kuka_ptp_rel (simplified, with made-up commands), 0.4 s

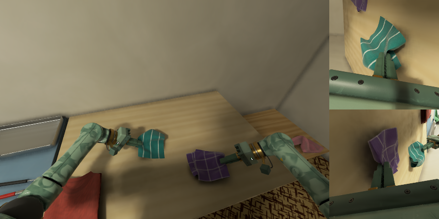R joints 25 39 -21 74 125 -98 28, 446 -254 827, 0 79 -61, 1 61 79, 3. L joints 33 22 -26 70 100 -78 40, 537 124 828, 19 -76 -62, -15 60 -79, 2. Torso joints 360. Base. Head 0 42. Camera 142 0 1403, 74 0 -67, 0 -100 0

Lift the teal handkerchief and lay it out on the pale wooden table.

R: PTP_REL {A1 0.96, A2 0.70, A3 0.39, A4 -5.61, A5 0.29, A6 -1.92, A7 -4.21}
R: GRIP(0.0)
L: PTP_REL {A1 -1.28, A2 2.25, A3 0.93, A4 -1.33, A5 1.37, A6 -0.96, A7 -2.74}
L: GRIP(5.0)
